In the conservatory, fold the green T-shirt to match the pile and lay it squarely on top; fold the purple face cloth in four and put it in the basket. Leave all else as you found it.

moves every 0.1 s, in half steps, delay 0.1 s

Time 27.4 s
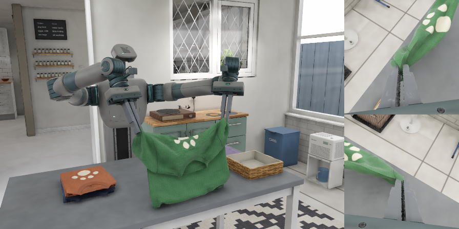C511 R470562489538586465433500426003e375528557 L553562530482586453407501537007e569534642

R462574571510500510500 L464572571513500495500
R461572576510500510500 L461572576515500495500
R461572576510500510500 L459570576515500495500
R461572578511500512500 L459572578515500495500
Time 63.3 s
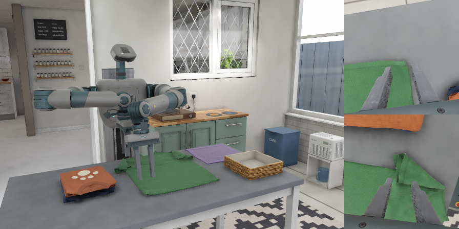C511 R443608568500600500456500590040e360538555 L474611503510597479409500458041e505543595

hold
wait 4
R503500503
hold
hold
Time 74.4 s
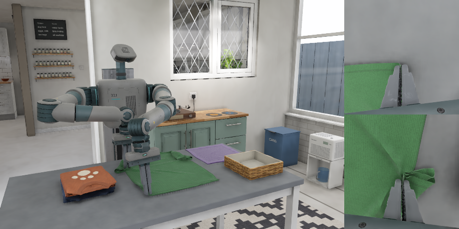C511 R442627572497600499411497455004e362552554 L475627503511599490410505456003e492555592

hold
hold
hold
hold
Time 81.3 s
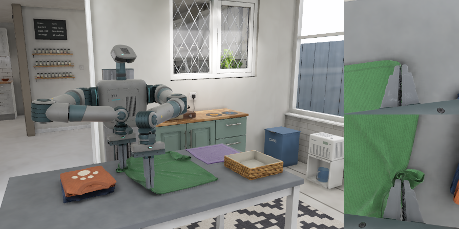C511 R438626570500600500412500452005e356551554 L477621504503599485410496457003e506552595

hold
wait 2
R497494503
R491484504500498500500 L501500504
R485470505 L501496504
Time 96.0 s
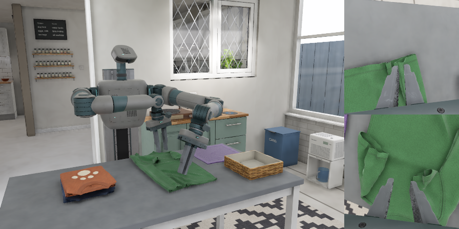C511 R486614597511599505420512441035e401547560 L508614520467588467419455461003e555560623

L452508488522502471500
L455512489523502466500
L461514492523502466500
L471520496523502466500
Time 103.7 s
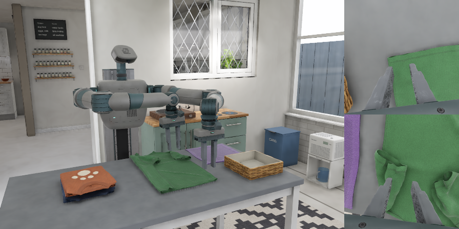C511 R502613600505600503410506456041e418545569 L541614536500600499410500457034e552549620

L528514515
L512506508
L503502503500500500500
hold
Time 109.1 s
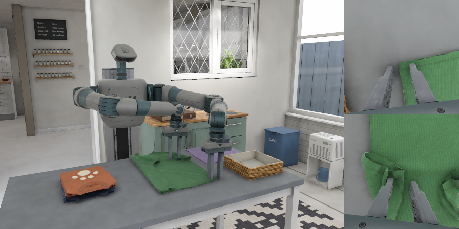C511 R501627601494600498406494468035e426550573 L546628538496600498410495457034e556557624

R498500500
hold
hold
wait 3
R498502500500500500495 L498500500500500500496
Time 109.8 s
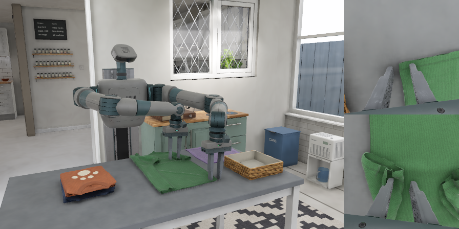C511 R501627601494600498406494468035e426550573 L546628538496600498410495457034e556557624

R498502502 L496500501
R500502502500500500492 L494500499500500500495
R503502503 L492500500
R505502503500500500496 L492500500500500500496
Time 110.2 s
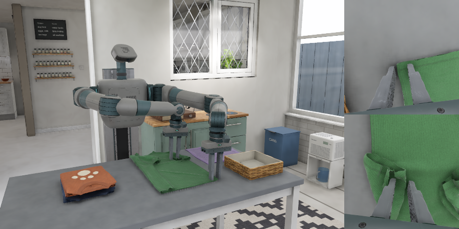C511 R502627601494600498406494468025e426550573 L546628538496600498410495457025e556557624

R505502503 L492500500
R505502503500500500494 L494500499500500500494
R503500503 L491502498
R503500503500500500496 L491502498500500498496
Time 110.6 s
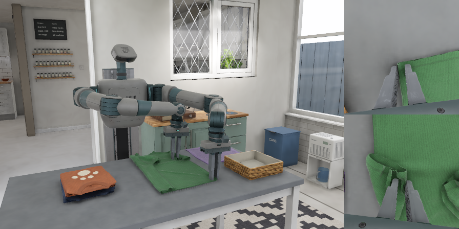C511 R503627601494600498406494467015e427550574 L545628537496600498410495457015e555557624

R503500503
R505502503500500500497 L494500499500500500497
R505502503 L494500499500500500500
R505502503500500500495 L491502498500500500495
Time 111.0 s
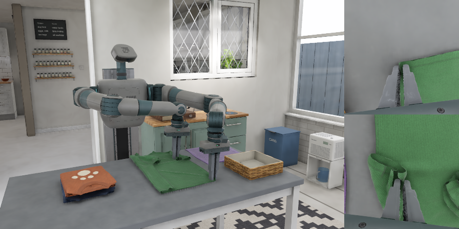C511 R503627602494600498406494467007e428550575 L544628537496600498410496457008e555557623

L491502498
R502500502 L491502498
R502500502
hold
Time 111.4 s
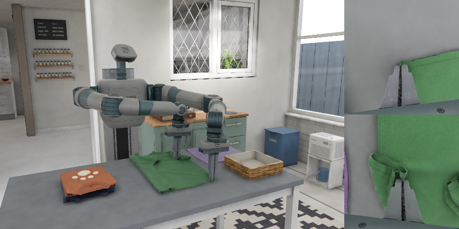C511 R504627602494600498406494467003e429550575 L543628536496600498410496457003e554557623

hold
R498502502
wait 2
R497492503500502498500 L497498503
R497482505499504496500 L497492503
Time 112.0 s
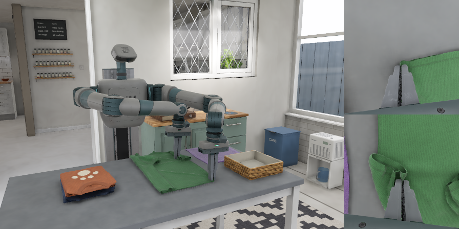C511 R505627602494600498406494467003e429550576 L543628536496600498410496457003e554557622

R495468507499506496500 L496486501502500498500
R494458509501508496500 L494480499501500496500
R490448510501512496500 L489476496
R488444511503512493500 L485472495501500496500
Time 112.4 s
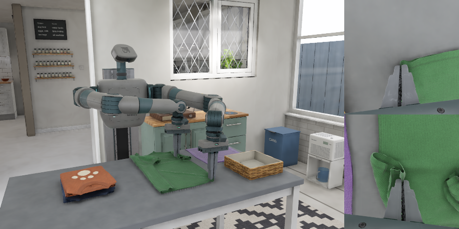C511 R505622603496600498405495470003e428548575 L543626536497600499410496457003e554556622

R488444511503514493500 L480472494503500495500
R486448509501514494500 L478472492503500493500
R479450507501520496500 L476476493504500491500
R472454502502524498500 L474478491505500487500
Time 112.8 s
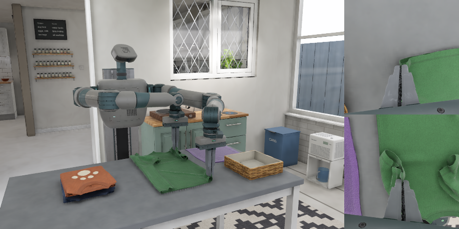C511 R503613605500600499403499477003e425542573 L540621535499600500410499457003e552554620

R463456498500528500500 L467478489507500484500
R456460495500528500500 L464480485508500482500
R450464494500528500500 L460482484509500484500
R451470492500526500500 L460484484507500484500
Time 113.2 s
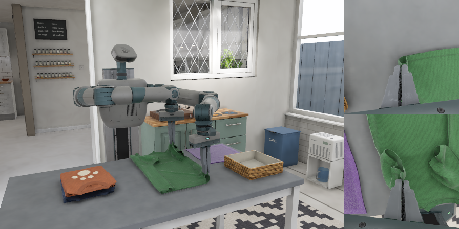C511 R498606604500600499400500492003e420537570 L535618533507600503410508457003e546551615

R457476491500522500500 L464486485505500487500
R466484493500516502500 L473490489
R477492497 L482496494503500493500
hold
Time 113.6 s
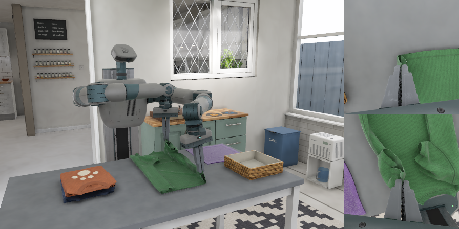C511 R491601603501600499400501505003e414534567 L530615530515599507411516458003e538549609

R494500501500502500500
L498500502500500500500
hold
hold
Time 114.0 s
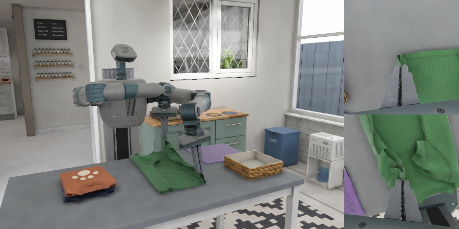C511 R489601603500600499400500507003e413534567 L529615530516598508411518458003e536549608

hold
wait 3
R489502498500502500500 L494500499500500498500
R482504494500506500500 L489500498501500496500
R469506488500510500500 L483502496503500493500
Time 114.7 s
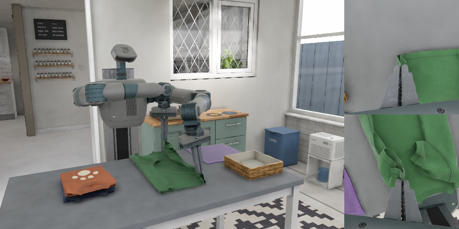C511 R489601602500600499400500507003e413534567 L529615530516598508411518458003e537549608

R460510484500514500500 L476502493503500493500
R453514481500516500500 L473506489504500491500e451492474
R448518478500518500500 L471506490504500489500
R448522478502518500500 L473508489506500489500
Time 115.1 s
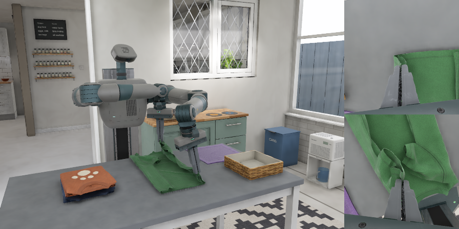C511 R483602599500600499401500515003e407534564 L525616528520598510412522458003e532549605

R451524480502518500500 L473508489504500489500
R453528481500518500500 L476512491504500489500
R457530482500516500500 L476512493504500489500
R460534484500514500500 L478514494504500491500
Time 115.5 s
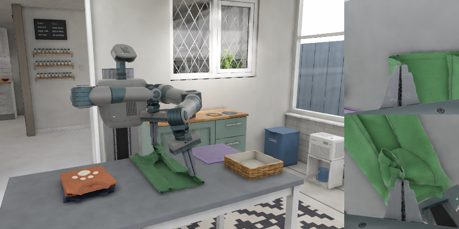C511 R475606596500600500403500525003e399537561 L521617526526596512414529459003e524549601

R462538484500512500500 L480516494505500493500
R464544485500512500500 L482520494503500493500
R466548487500512500500 L483522496503500493500
R469548488500510500500 L485520495501500494500
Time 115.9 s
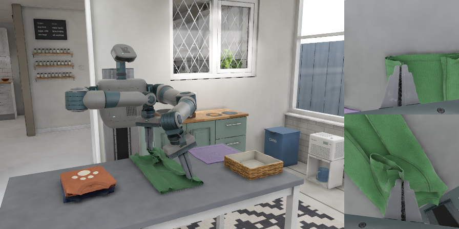C511 R469612593500600500405500532003e393540558 L518620525530594515415533459003e517550598

R475546489500508500500 L487520497501500494500
R480540492500506500500 L489516498501500496500
R487532497498506500500 L492516500501500496500
R491520498
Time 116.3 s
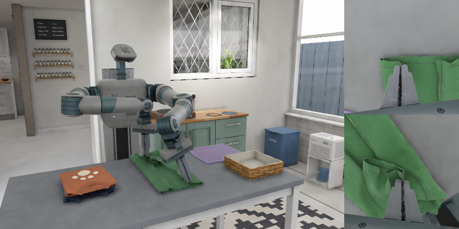C511 R465620591500600500407500536003e388545557 L516623523533593515416536460003e513553597

hold
hold
L499500504
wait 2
R500506502 L490500500502500500500
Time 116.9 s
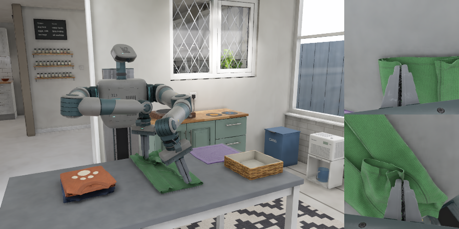C511 R464621591500600499407500538003e388546557 L516624523534593516416537460003e511554596

R500508502 L483500496
R498508502 L481502496
hold
hold
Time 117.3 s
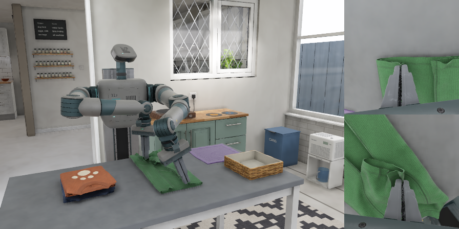C511 R464622591500600499407500538003e388547557 L514624523534593517416538460003e508554595

hold
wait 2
L501500504
hold
hold
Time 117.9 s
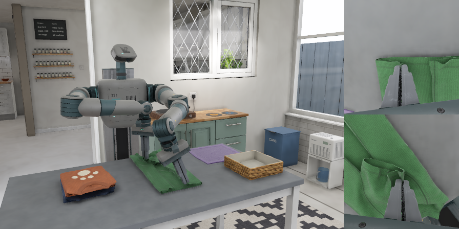C511 R464622591500600499407500538003e388547557 L514624522534593516416538460003e507554595

R500502502500500500517 L501498504500500500517
hold
hold
hold
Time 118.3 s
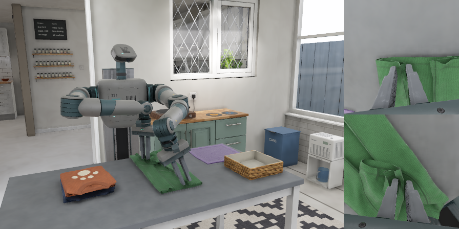C511 R464622591500600500407500538020e388547557 L514624522534593517416538460020e507554595

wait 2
R495500503 L494500501
R485500505 L485500497
R475500509 L476498493
R470500513 L469496490
R472496514500500500514 L474490491499502504514
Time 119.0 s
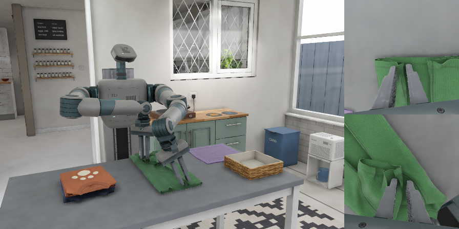C511 R463622591500600500407500538020e386547556 L512624522534593517416538460020e505554594

R480490510 L481484496498506509500
R489478506 L490472500495512515500
R497464505 L494462501494514518500
R498452502 L497454503494514518500
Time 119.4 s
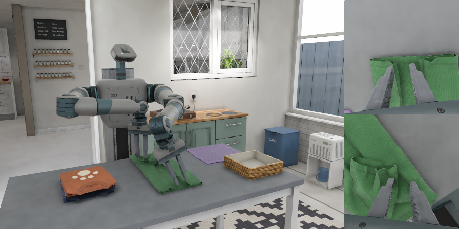C511 R459621593500600500407501538034e384546556 L508621520531594515414534462034e503553594

R498444502e497454503 L494450501496512517500
R498444502e492454502 L494450501497510515500
R498452502e495460503 L496456501499508513500e511470506
R498464502 L497470503498506509500e507472503
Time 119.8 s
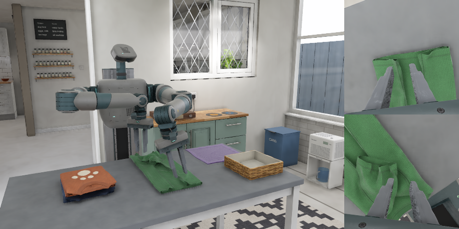C511 R459612593500600500407500538034e383540556 L508613520522597510408524468034e512548596

L498482502e500482500
hold
hold
hold
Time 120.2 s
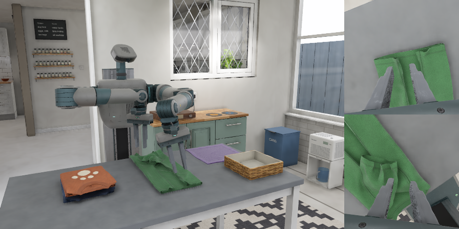C511 R459607593500600500407500538034e383537556 L508609519519598508407520470034e514545597

hold
hold
R500502502
hold
R502502502
L501500504
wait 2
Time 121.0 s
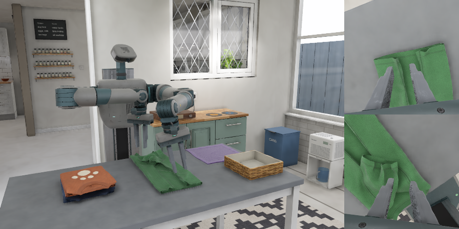C511 R459607593500600500407500538034e383537556 L508609520519598509407520470034e514545597

R498500502
B500500501
B500500511
B500500528
B500500544
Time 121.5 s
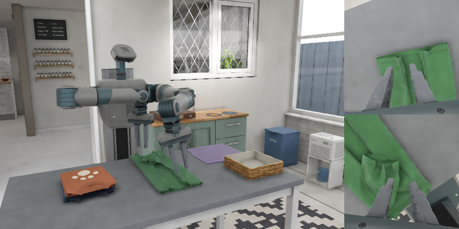C511 R461607594500600500407500536034e385537556 L511609521519598509407521468034e515545598

B500500550
B500500545
B500500530
hold
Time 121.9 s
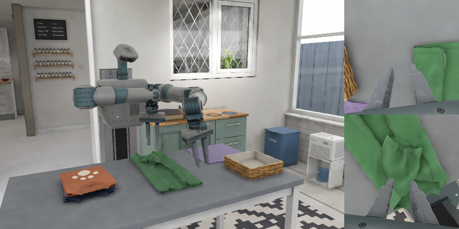C511 R475607601500600500403500523034e403537553 L534609536517598511412520456034e528545612

hold
hold
hold
hold
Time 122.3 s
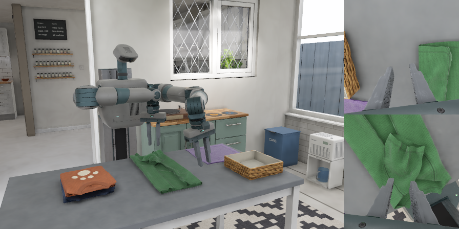C511 R475607601500600500402500522034e406537553 L535609537517598511413520456034e529545615

hold
hold
hold
R497502484500504500504 L498500500498506502504
R495502466502508498500 L497500497499514504500
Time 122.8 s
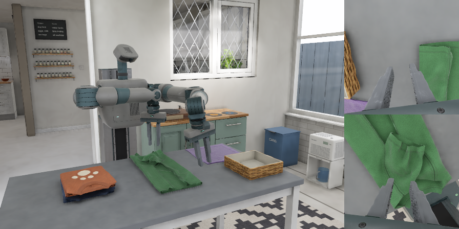C511 R475607601500600500402500522034e406537553 L535609537517598511413520455034e529545615

R491502439502512498500 L496498493497524507500
R489500419503516497500 L494498489498532509500
R487500399503522497500 L493498485496538511500
R488500388503524495500 L493498485495542513500
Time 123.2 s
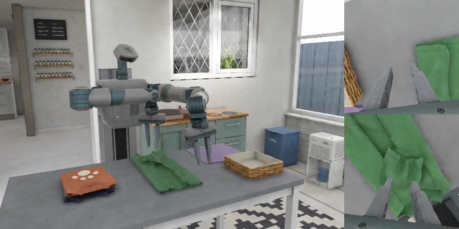C511 R474607591501600501404501529038e400538551 L535609535514599508407516468038e530545615

R489500384503526495500 L492498483495546513500
R493502383503526495500 L493498485495548513500
R496502386503528495500 L490498484495548513500
R501502389501528496500 L489500486495548515500
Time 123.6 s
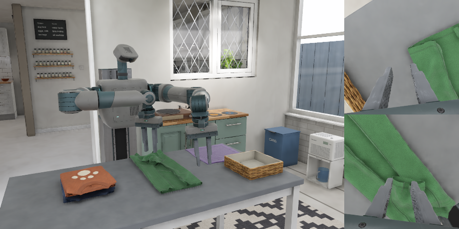C511 R473607572504600503410502543038e389540548 L534609532508600503401508493038e531545616

R504500393501528496500e477500497 L489500488493548516500
R510500396501526496500 L487500488493548516500
R515500399503526495500 L488500490493546514500
R520500402503526495500 L486500491495548513500
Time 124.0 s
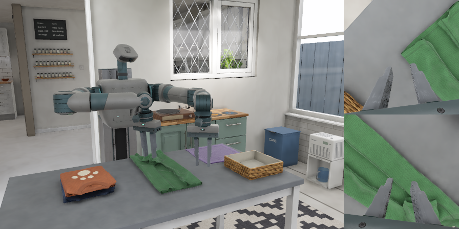C511 R474607554507600505418503557038e384541547 L532608529499600498402500520038e532546616

R525502405501526496500 L486502491494548509500
R527506408502528498500 L486504493495550507500
R528510412502528498500 L487508495493548504500
R531514416502530500500 L489510494492548502500
